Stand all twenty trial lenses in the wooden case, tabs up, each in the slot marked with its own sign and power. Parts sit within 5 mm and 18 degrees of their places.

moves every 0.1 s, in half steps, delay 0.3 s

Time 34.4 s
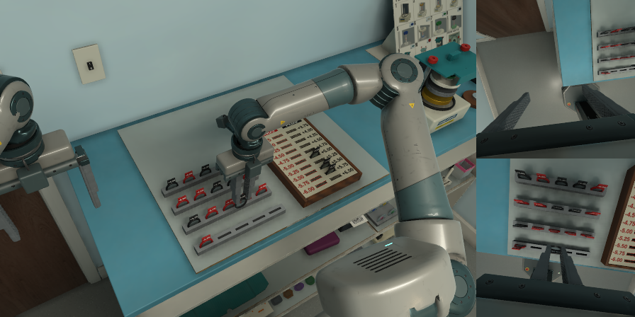C548 R514701401500600499586500551023e596627423 L425651345500600500585500552128e414604263

R588492626e589532504
R589494628e582534502
R589496628e575530498
R588498626e566532499
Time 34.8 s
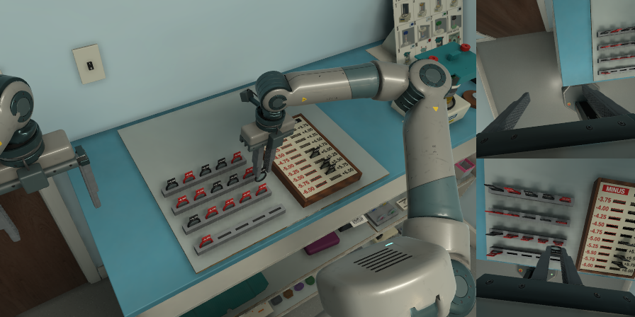C548 R529699424500600499586501551023e613632424 L425651345500600500585500552128e414604263

R590498625e558528497
R590500625e548528498
R588504624e539526499
R581506616e527524500
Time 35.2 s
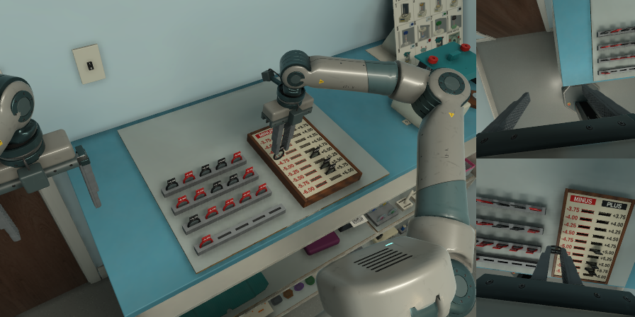C548 R541699442500600499586501551023e624637424 L425651345500600500585500552128e414604263

R571506604e517520501
R556506581e509516502
R543504560
R526502536
